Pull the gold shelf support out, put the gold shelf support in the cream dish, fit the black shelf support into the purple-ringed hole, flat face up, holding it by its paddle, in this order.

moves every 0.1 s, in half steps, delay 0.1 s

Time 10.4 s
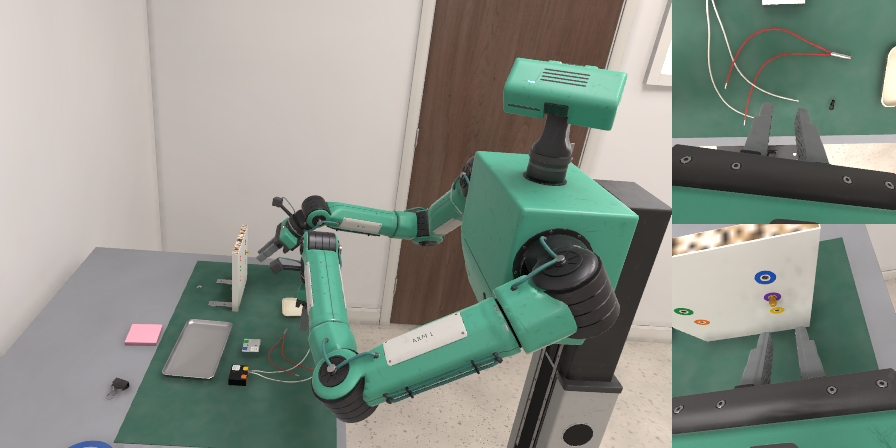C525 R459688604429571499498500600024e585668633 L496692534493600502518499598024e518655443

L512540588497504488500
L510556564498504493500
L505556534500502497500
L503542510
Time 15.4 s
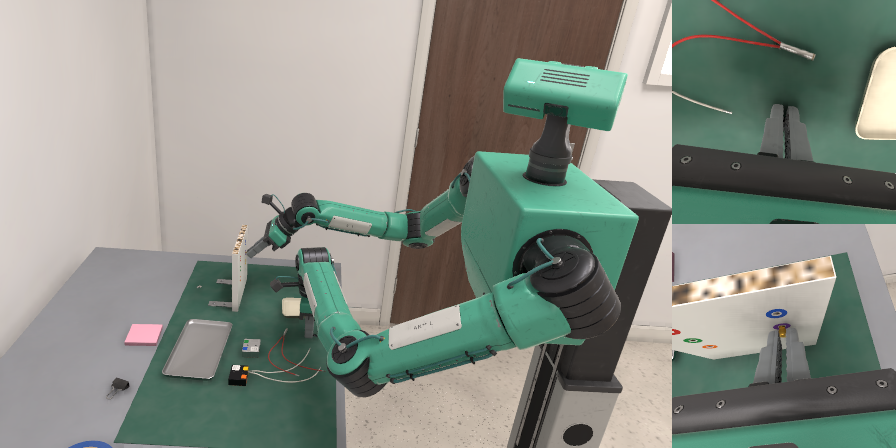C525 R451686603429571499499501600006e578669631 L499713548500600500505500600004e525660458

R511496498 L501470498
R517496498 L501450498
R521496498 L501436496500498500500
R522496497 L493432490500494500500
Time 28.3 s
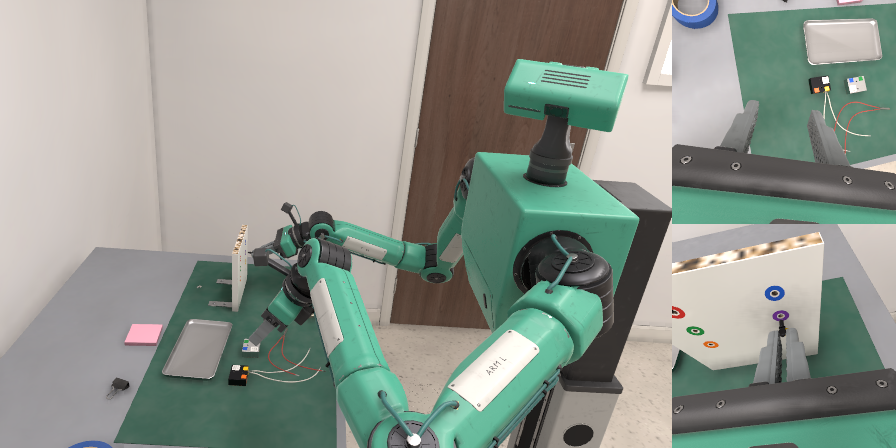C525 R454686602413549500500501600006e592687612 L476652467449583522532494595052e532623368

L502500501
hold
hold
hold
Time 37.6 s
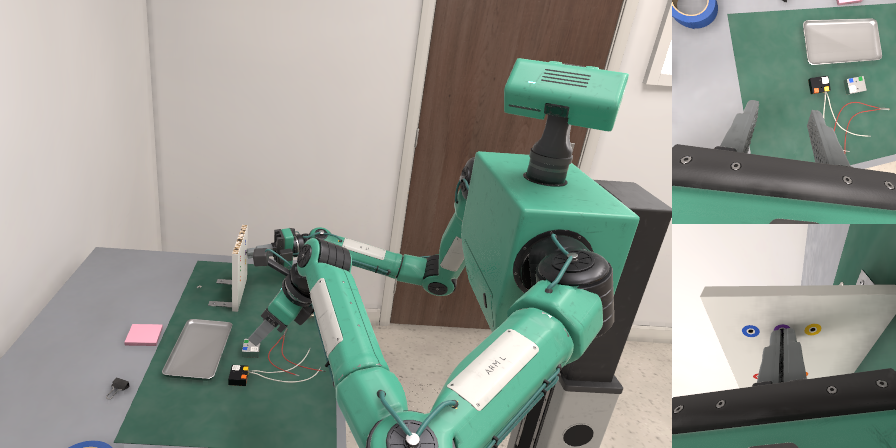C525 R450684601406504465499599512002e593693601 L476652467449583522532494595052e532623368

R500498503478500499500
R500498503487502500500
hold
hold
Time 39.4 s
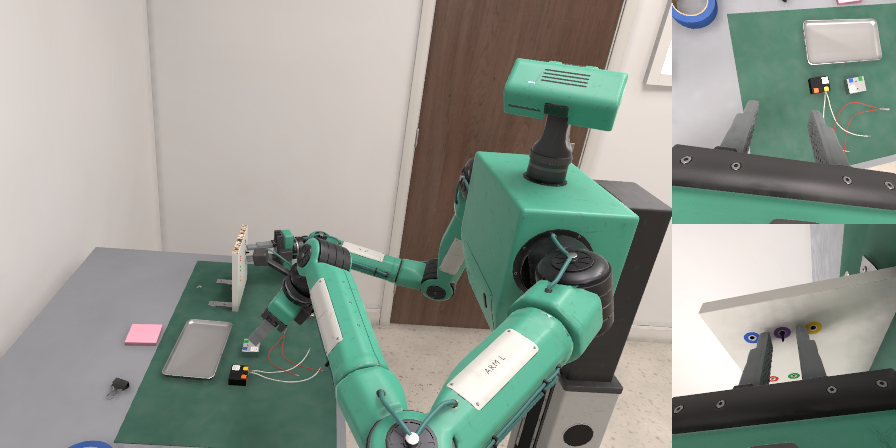C525 R450684601406499465500600498026e592694599 L476652467449583522532494595052e532623368

R521498498
R533496499
R540496500
R548492499
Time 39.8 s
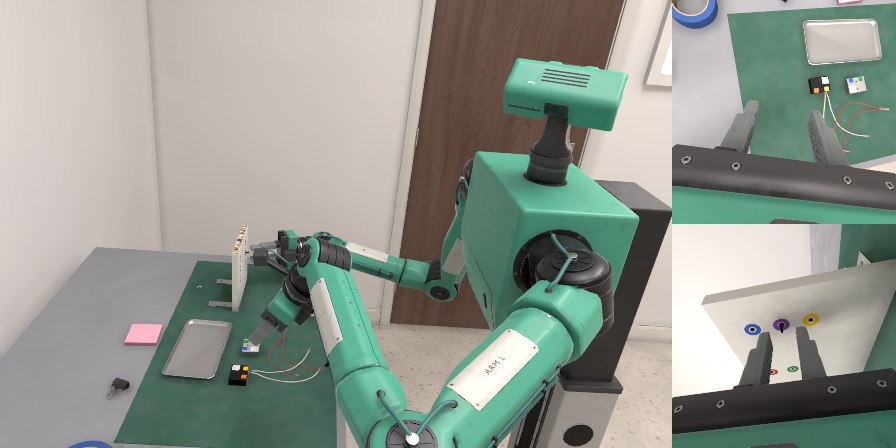C525 R454684601406499465500600498026e598694600 L476652467449583522532494595052e532623368

R553488499
R544488501502500501500
R530490500
R514496498
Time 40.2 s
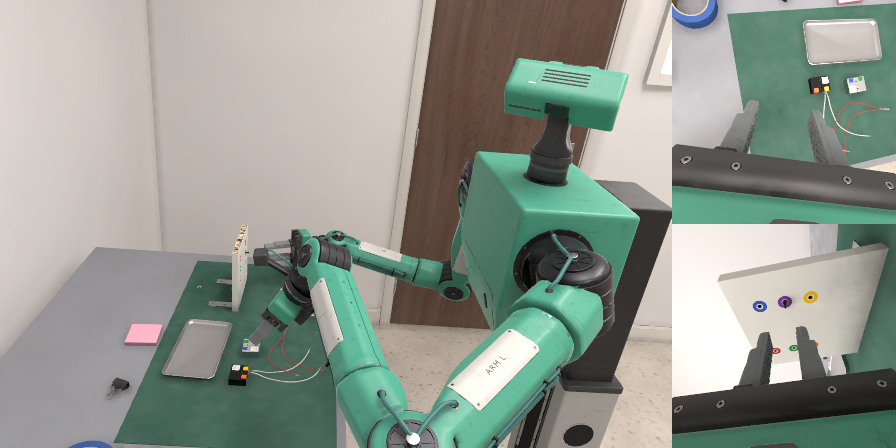C525 R464682601406500465500600499026e607693600 L476652467449583522532494595052e532623368

hold
hold
hold
hold
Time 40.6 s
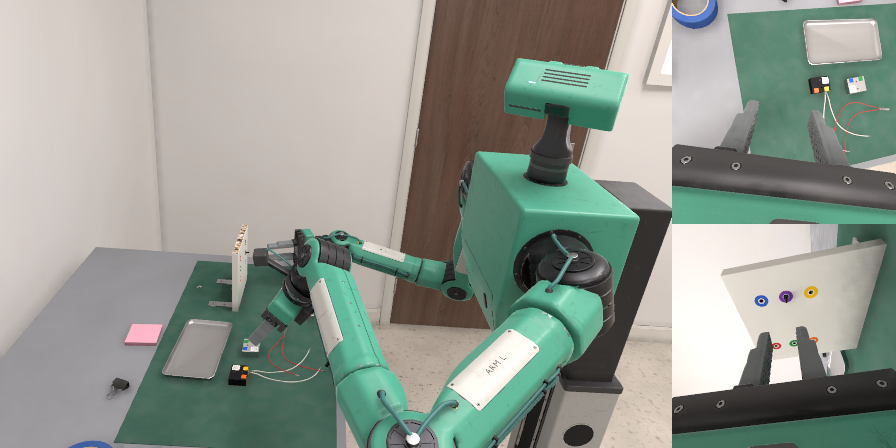C525 R464682601406499465500600499026e607693600 L476652467449583522532494595052e532623368

hold
hold
R503498500
hold
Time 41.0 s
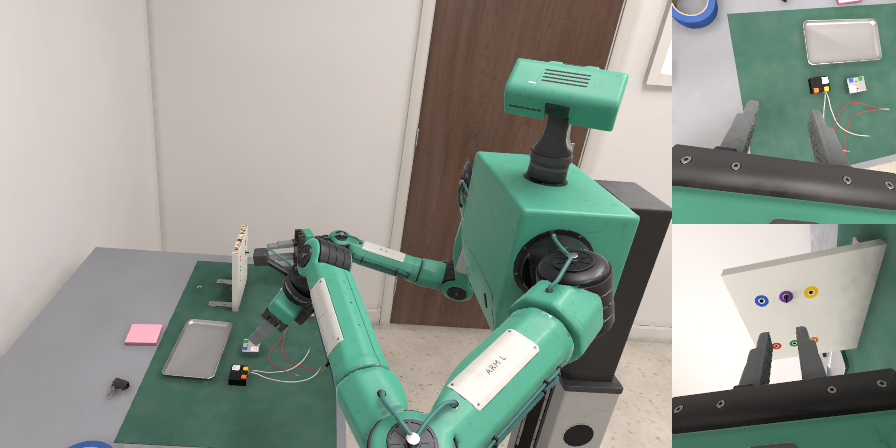C525 R465682601406499465500600499026e607693600 L476652467449583522532494595052e532623368

hold
hold
hold
hold
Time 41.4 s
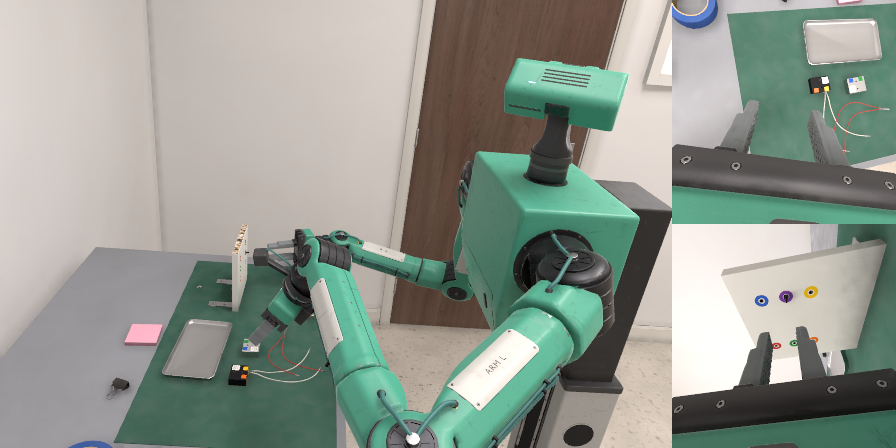C525 R465682601406499465500600499026e607693600 L476652467449583522532494595052e532623368

done
